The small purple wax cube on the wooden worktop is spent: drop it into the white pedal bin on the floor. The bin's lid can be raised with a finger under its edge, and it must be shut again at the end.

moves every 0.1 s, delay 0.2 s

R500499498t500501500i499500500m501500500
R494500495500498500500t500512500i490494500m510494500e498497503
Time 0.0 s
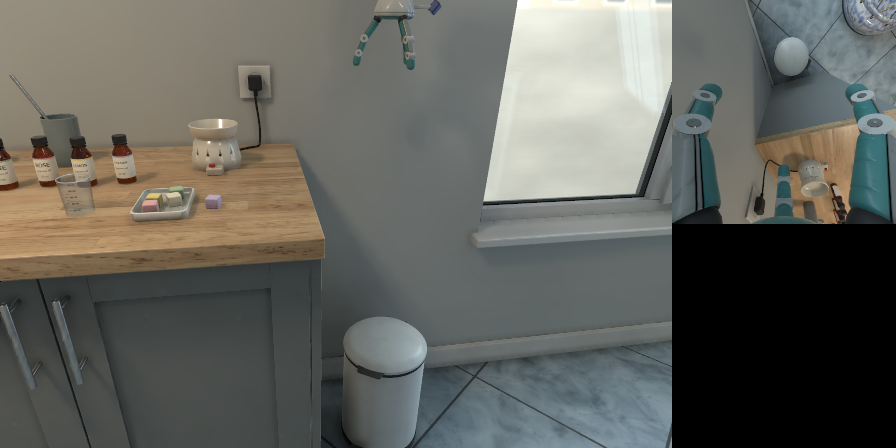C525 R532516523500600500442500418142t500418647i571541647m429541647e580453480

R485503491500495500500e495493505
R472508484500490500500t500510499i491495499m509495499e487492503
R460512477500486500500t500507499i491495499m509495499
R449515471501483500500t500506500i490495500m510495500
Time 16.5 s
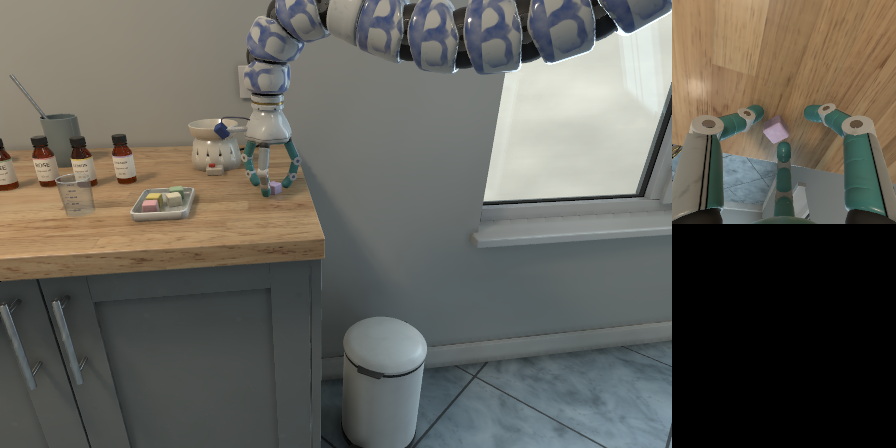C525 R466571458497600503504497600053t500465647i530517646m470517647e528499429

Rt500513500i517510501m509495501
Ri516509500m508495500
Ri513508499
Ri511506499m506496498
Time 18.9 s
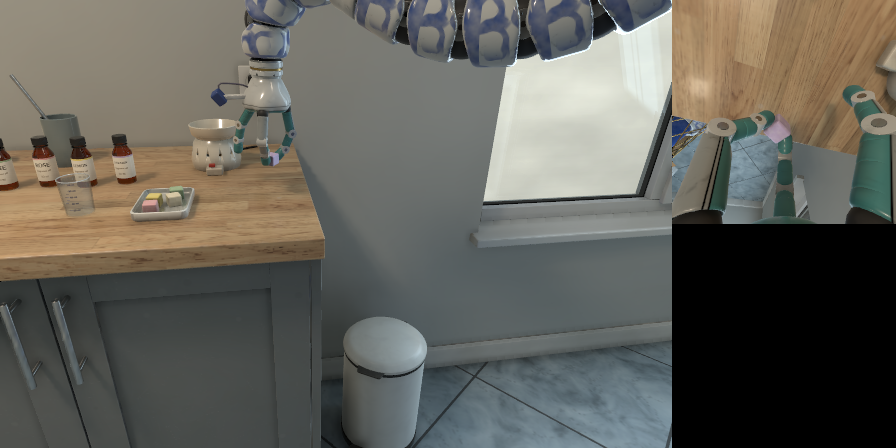C525 R466556458497600503504497600063t500479646i568539647m485511646e527493429

hold
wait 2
R501498500503502502500
R504497501505505504500
R508497503509508507500
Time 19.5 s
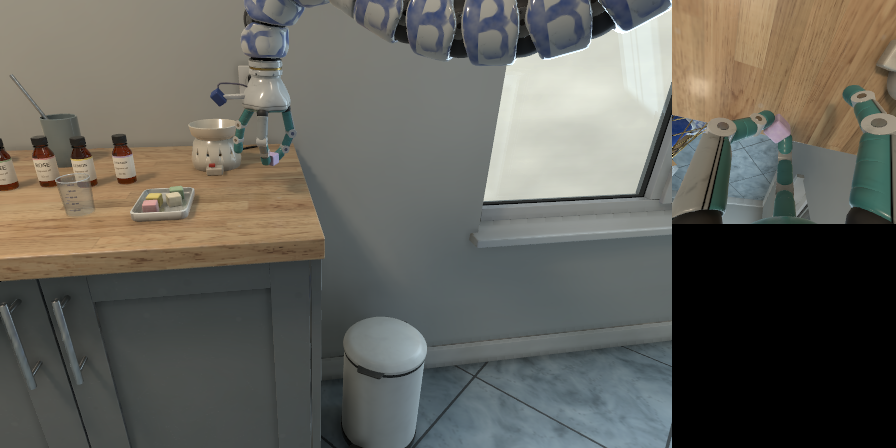C525 R466556459497600503505497600063t500479646i568539647m485511646e527493429

R513497504512511508500
R518496504514513510500
R523495503515515511500
R529497502516516511500
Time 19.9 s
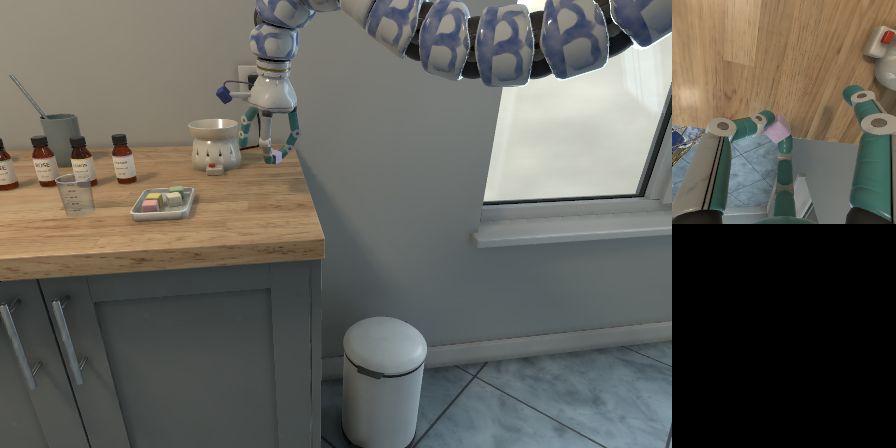C525 R469555460489598515516487598063t500479646i568539647m485511646e534501422

R532496500516517511500
R538499497516517511500
R544501494516518510500
R550504492517518509500e546541457
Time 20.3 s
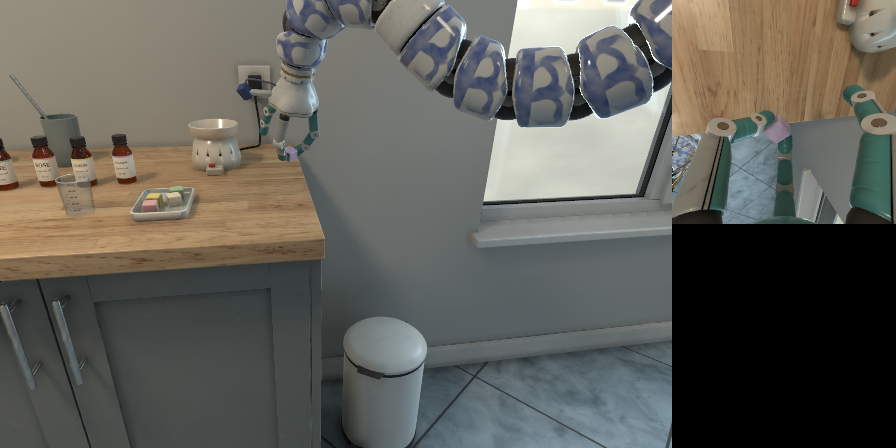C525 R480554461480591536538473589063t500479646i568539647m485511646e546514412

R556509490516519508500e546541448
R560515487516520507500e544540437
R564521485516520506500e544538430
R566527483516520504500e546537432
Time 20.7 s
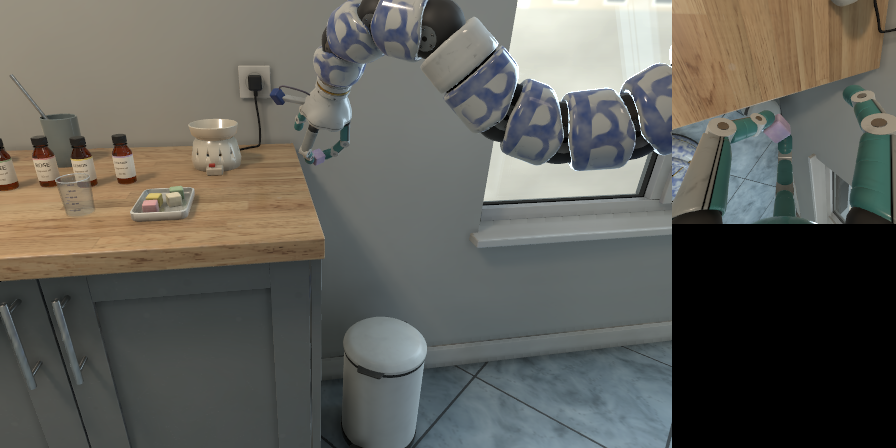C525 R494555459480583552555466576063t500479646i568539647m485511646e561526397

R565531483516520503500e549536443
R561534483515519502500
R553533485514517502500
R543530487511514502500
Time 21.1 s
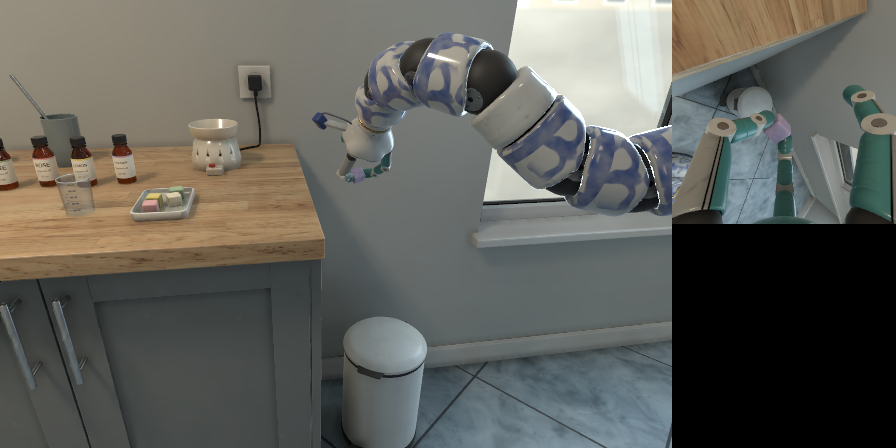C525 R517566454491571570573457554063t500479646i568539647m485511646e577538378

R531523491509510502500
R519514494506506501500
hold
hold
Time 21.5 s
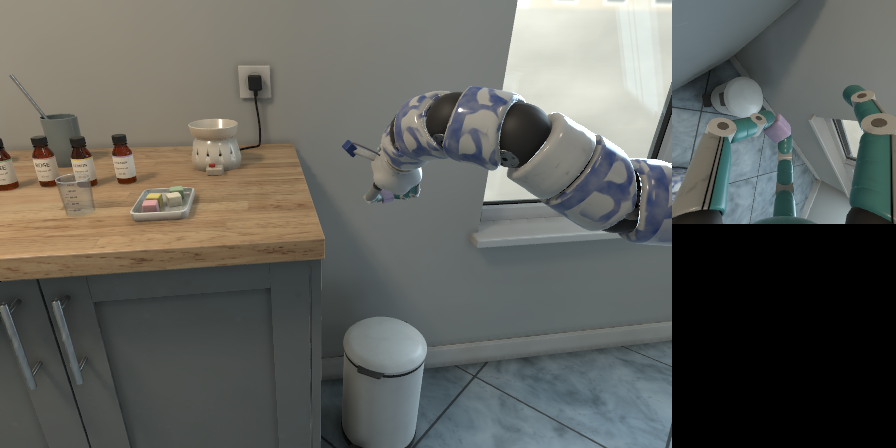C525 R527573452497565576579454542063t500479646i568539647m485511646e587545372

hold
R500500499
hold
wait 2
R501500499
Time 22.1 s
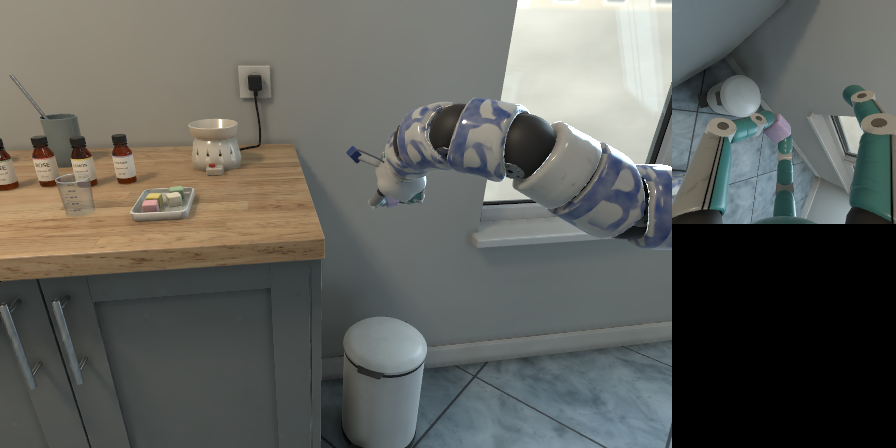C525 R528574452498564577579454540063t500479646i568539647m485511646e588546372

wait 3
R500500499
R500502499e499503500
R500506499e499507500
R500512499e499513500
R500517499e499518500
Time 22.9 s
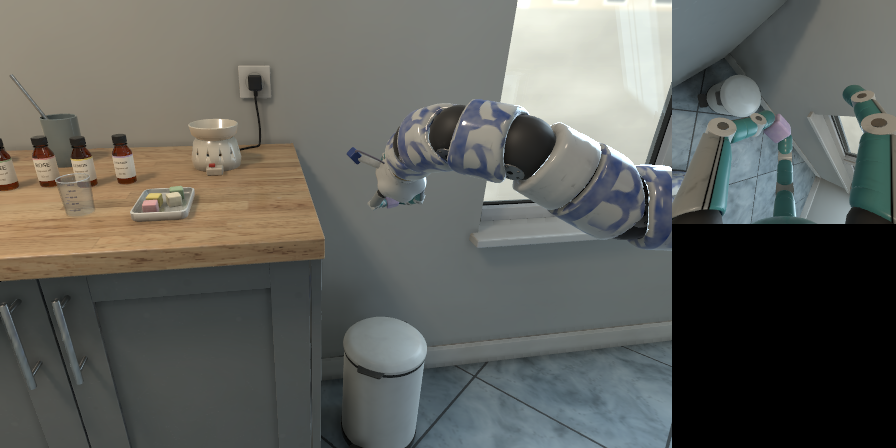C525 R528575452498564577579454540063t500479646i568539647m485511646e588546372

R501523499e500523500
R501528499e500527500
R501532499e501529500
R500531499e500529500
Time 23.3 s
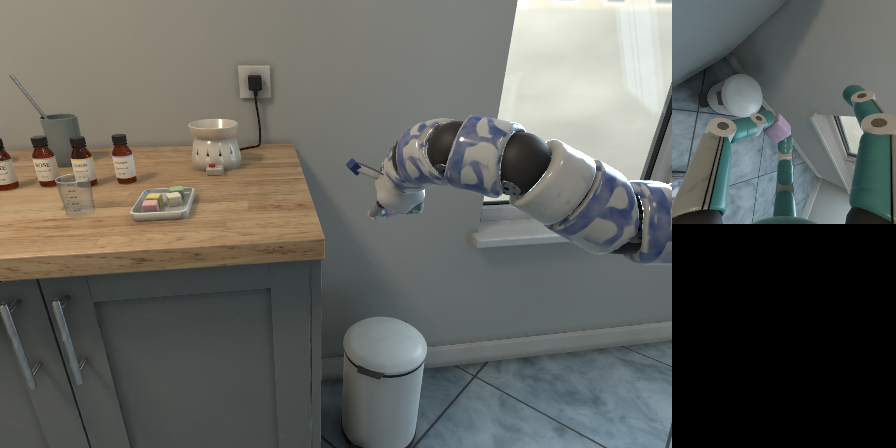C525 R528582452498564577579454540063t500479646i568539647m485511646e588553372

R500530499e500529500
R500528498e499529500
R500528498e500529500
R500528499e500529500
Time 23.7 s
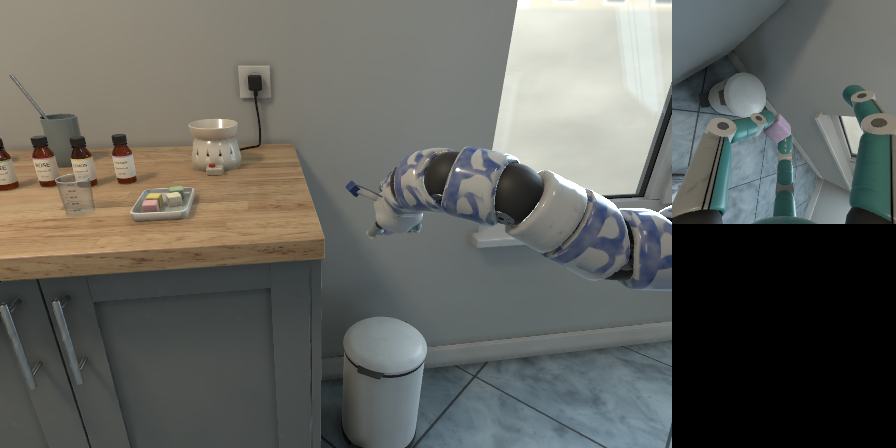C525 R528592452498564577579454540063t500479646i568539647m485511646e588563372

R500527499e499528500
R501528499e499528500
R501527499e500528500
R501528499e500528500
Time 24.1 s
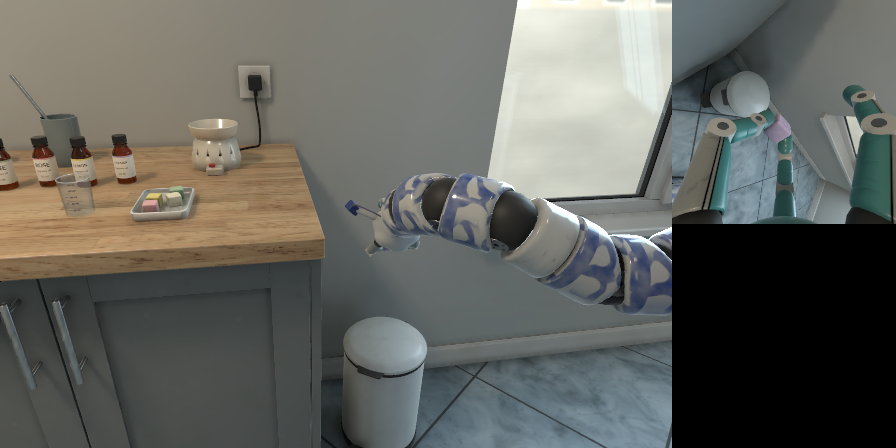C525 R528601452498564577579454540063t500479646i568539647m485511646e588572372

R500527499e499528501
R500526499e499527501
R500525499e499527501
R500526499e499527500
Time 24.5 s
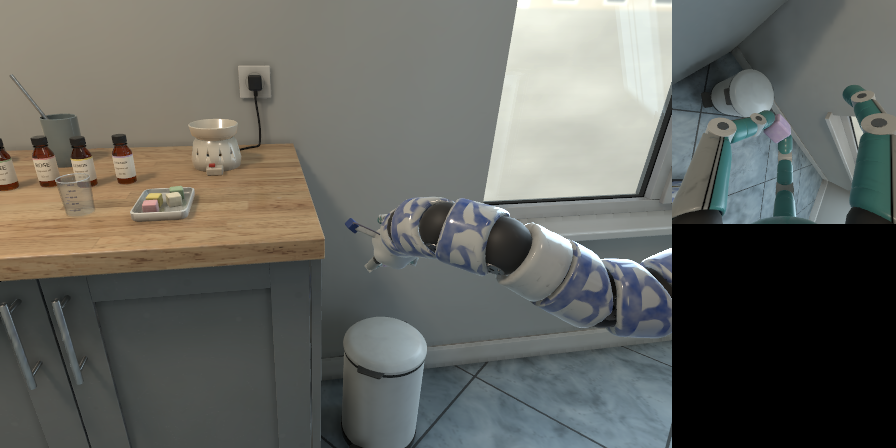C525 R528610452498564577579454540063t500479646i568539647m485511646e588581372

R500527499e499528500
R500527499e499528500
R500527499e499528500
R500527499e500528500
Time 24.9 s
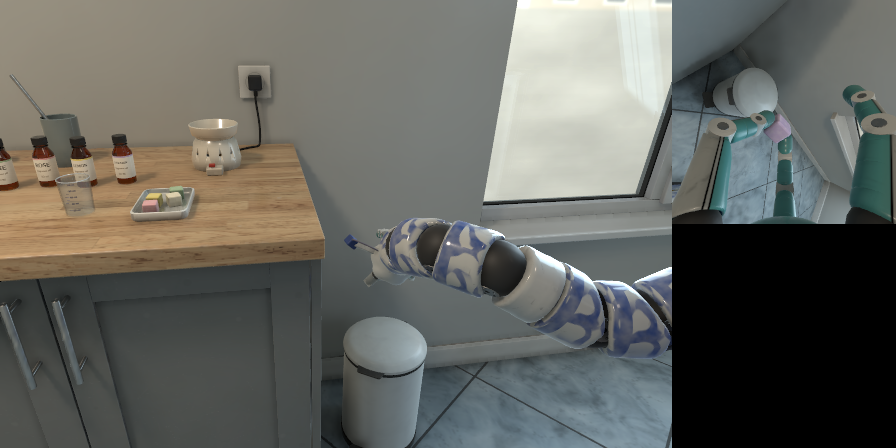C525 R528619452498564577579454540063t500479646i568539647m485511646e588589372

R500527499e500528500
R501527499e500528501
R501527499e500528500
R501527499e499528500
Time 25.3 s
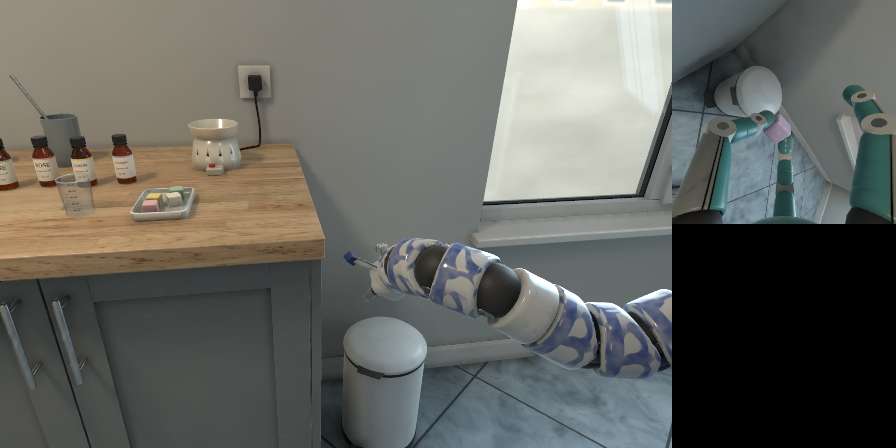C525 R528628452498564577579454540063t500479646i568539647m485511646e588598372

R500525499e499528500
R500521499e498526501
R500515499e498520501
R500509499e498513501
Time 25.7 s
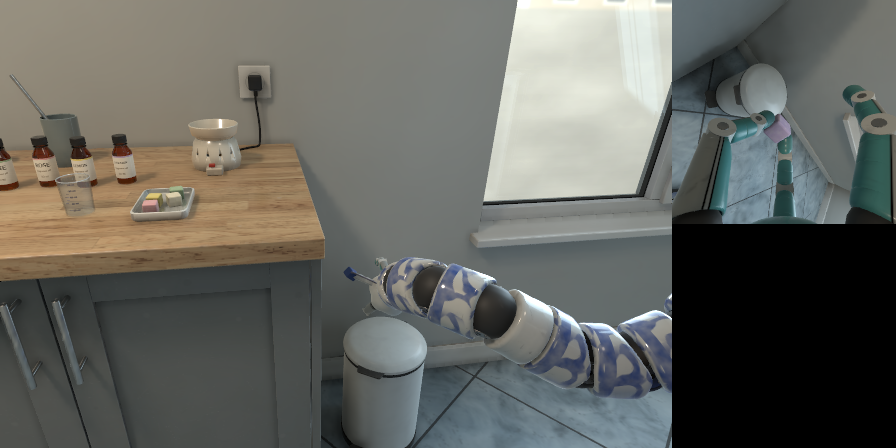C525 R528636452498564577579454540063t500479646i568539647m485511646e588607372

hold
hold
hold
hold
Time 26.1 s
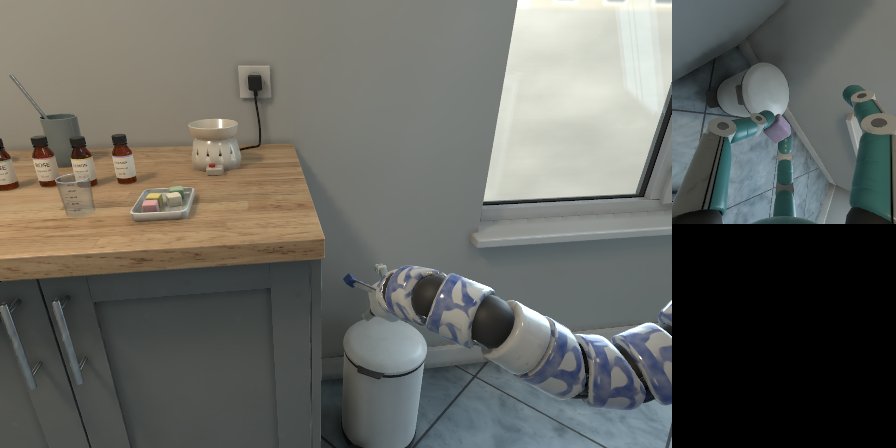C525 R528638452498564577579454540063t500479646i568539647m485511646e588610372

R500502500
R500505500e500504500
R500510499e500510500
R500515499e499516500
R501521499e499522500
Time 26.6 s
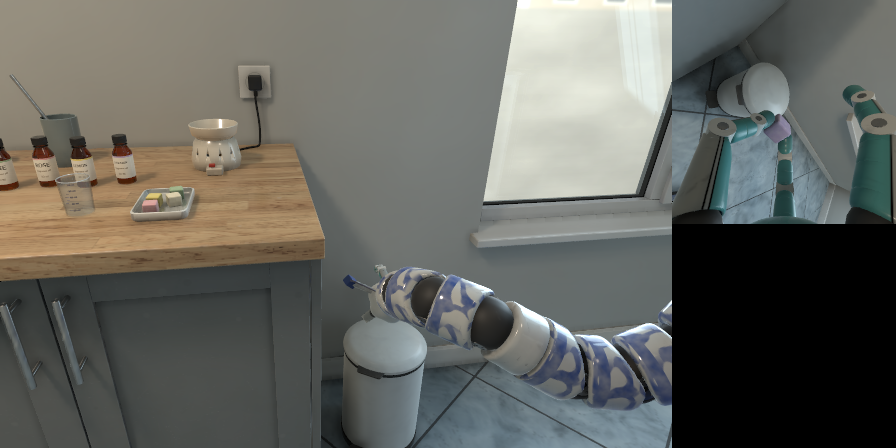C525 R528640452498564577579454540063t500479646i568539647m485511646e588611372

R501526499e500526500
R501532499e501529500
R500532499e500529500
R500530499e500529500
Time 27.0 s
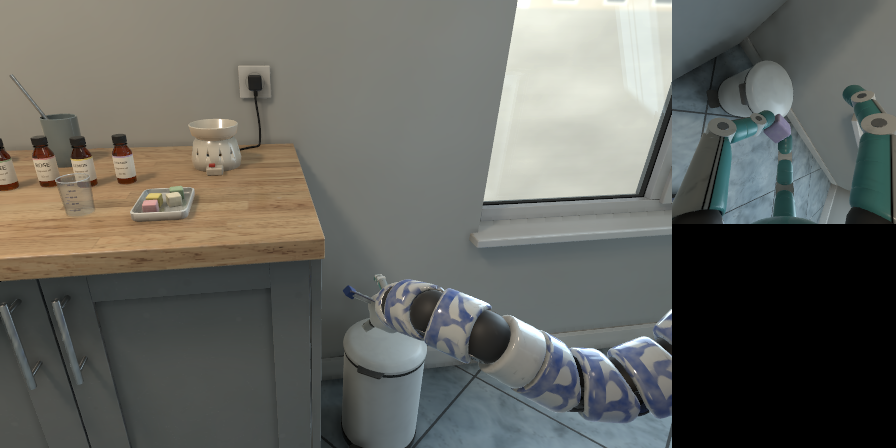C525 R528648452498564577579454540063t500479646i568539647m485511646e588619372

R500529499e500529500
R500529499e500529500
R500528499e499528500
R500527499e499528500
